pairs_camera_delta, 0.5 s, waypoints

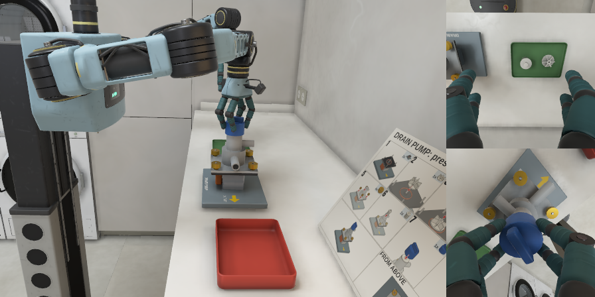R 34 -70 955, -4 94 34, -68 22 -70, 36, tips 19 -26 130, 19 27 131, -19 27 131, -19 -26 130. L 7 -225 1185, -4 94 33, -4 -33 94, 112, tips 19 66 131, 19 -66 131, -19 -66 131, -19 66 131. Base. Camera 463, 4 -94 -34

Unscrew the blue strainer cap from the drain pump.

R: position x=+0 y=-1 z=-1 rotation rx=-0.2 ry=+3.4 rz=+1.2 grip=+10 thumb thumb_x=+0 thumb_y=-5 thumb_z=+0 index index_x=+0 index_y=+6 index_z=+0 middle middle_x=+0 middle_y=+6 middle_z=+0 ring ring_x=+0 ring_y=-6 ring_z=+0 | L: position x=+0 y=+0 z=+0 thumb thumb_x=+0 thumb_y=+0 thumb_z=+0 index index_x=+0 index_y=+0 index_z=+0 ring ring_x=+0 ring_y=+0 ring_z=+0 | base forward=+0 left=+0 turn_left=+0.0
